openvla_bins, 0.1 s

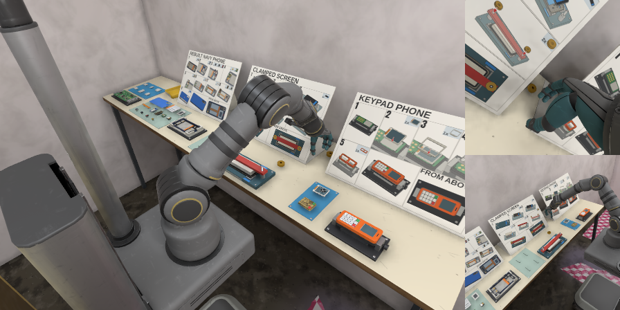R 315 -20 997, 8 81 58, 84 -37 39, 45, tips 13 11 105, 20 68 106, 6 69 106. Base. Camera 680, -9 -80 -59

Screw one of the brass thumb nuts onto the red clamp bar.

135 127 135 128 128 128 144 128 128 128 128 128 128 128 128 128 128 128 128
